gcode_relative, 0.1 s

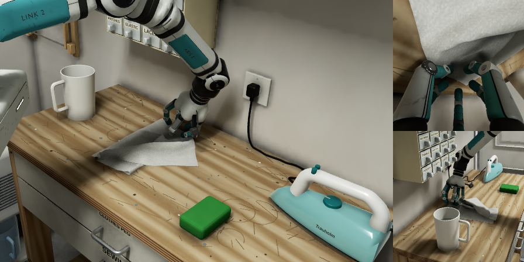R 504 523 29, -31 41 -86, -52 68 51, 44, tips 0 -29 146, 28 -9 146, 18 24 146, -18 25 146, -28 -9 146. Camera 412 -636 676, 11 86 -49, 99 -9 7

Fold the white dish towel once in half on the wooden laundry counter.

G91 G1 X2.8 Y7.2 Z-0.1
